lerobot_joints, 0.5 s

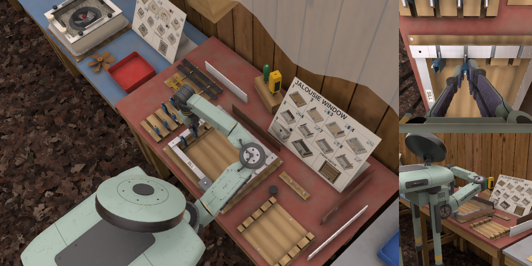R joints 6 108 -76 103 -69 99 10, 536 350 98, 0 0 -100, 100 0 0, 11. Torso joints 586. Base. Camera 117 -482 1520, 25 47 -85, 77 -63 -12
{"j1.pos": 6.2, "j2.pos": 107.9, "j3.pos": -75.7, "j4.pos": 102.7, "j5.pos": -69.1, "j6.pos": 99.5, "j7.pos": 10.4, "grip.pos": 9, "t1.pos": 585.7, "forward.pos": 0.0, "left.pos": 0.0, "turn_left.pos": 0.0}

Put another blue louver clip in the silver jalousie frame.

{"j1.pos": 5.7, "j2.pos": 107.6, "j3.pos": -76.3, "j4.pos": 102.5, "j5.pos": -69.6, "j6.pos": 99.0, "j7.pos": 10.5, "grip.pos": 0, "t1.pos": 585.7, "forward.pos": 0.0, "left.pos": 0.0, "turn_left.pos": 0.0}
